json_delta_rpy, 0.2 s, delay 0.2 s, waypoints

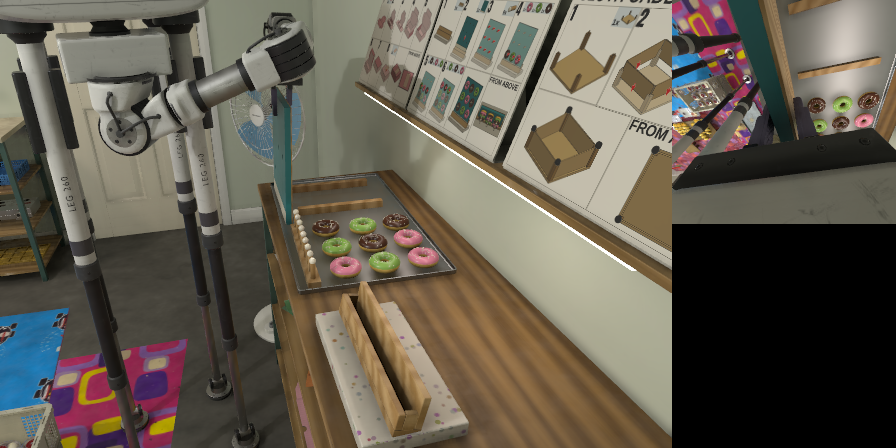R 48 416 1104, 3 -8 -100, 27 96 -7, 27. Base. Camera 1351 -108 1430, -79 42 -44, 48 88 -2

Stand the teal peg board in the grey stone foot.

{"arm": {"position": {"x": -28.9, "y": 8.1, "z": -0.1}, "rotation": {"roll": -2.5, "pitch": -10.3, "yaw": 0.9}, "grip": 0.00}}
